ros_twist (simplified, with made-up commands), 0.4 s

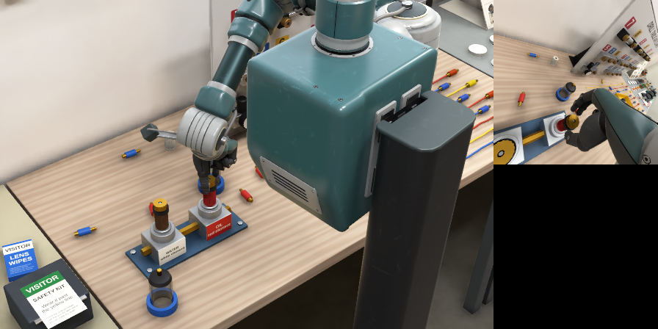R 407 -75 140, -1 0 -100, 59 -81 0, 39, tips 15 20 124, 24 73 125, 6 74 125, -10 40 66, -22 39 60. Base. Camera -480 708 1136, 55 -55 -63, -71 -71 1

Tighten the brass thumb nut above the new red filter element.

twist: {linear: {x: 0.000, y: -0.001, z: -0.001}, angular: {x: 0.00, y: 0.00, z: -0.04}}
gripper: {position: 0.014}
thumb: {thumb_x: 0.000, thumb_y: 0.035, thumb_z: 0.000}
index: {index_x: -0.002, index_y: -0.027, index_z: 0.000}
middle: {middle_x: 0.001, middle_y: -0.025, middle_z: -0.001}
ring: {ring_x: 0.000, ring_y: 0.000, ring_z: 0.000}
little: {little_x: 0.000, little_y: 0.000, little_z: 0.000}
cmd_vel: {linear: {x: 0.000, y: 0.000}, angular: {z: 0.000}}
